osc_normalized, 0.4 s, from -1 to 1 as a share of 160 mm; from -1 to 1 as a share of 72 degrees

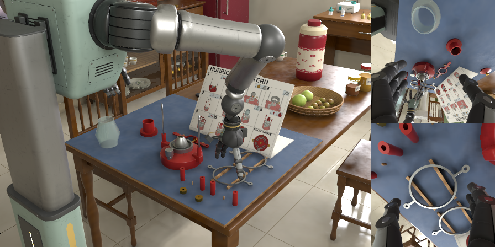R 481 -239 74, 0 0 -100, 51 86 0, 126, tips 0 -76 145, 23 74 146, 0 74 147, -23 103 129. L 430 269 269, 13 -35 -93, 94 34 0, 104, tips 0 62 145, 23 -60 146, 0 -60 146, -23 -60 146. Base. Camera -575 -951 863, 68 59 -44, 65 -76 -3

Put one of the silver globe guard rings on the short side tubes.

[0.004, -0.002, -0.200, 0.000, 0.000, 0.000, -1.00, 0.000, 0.000, 0.000, 0.000, 0.000, 0.000, 0.000, 0.000, 0.000, 0.000, 0.000, 0.000, 0.000, 0.000, 0.000, 0.000, 0.000, 0.000, -0.65, 0.000, 0.000, 0.000, 0.000, 0.000, 0.000, 0.000, 0.000, 0.000, 0.000, 0.000, 0.000, 0.000, 0.000, 0.000]
